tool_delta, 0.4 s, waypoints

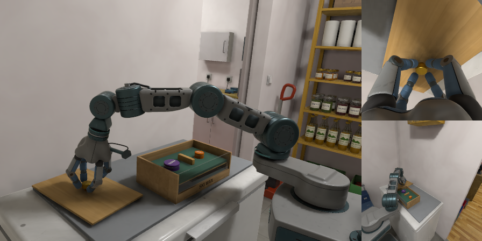R -267 414 760, -24 97 5, -75 -15 -65, 32, tips 0 -25 158, 26 0 157, 0 26 157, -26 0 157. Base. Camera 465, 2 25 97, 100 -6 0

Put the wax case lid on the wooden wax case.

R500499502500500500480t500506498i491500499m500494498r508500499 B500500500
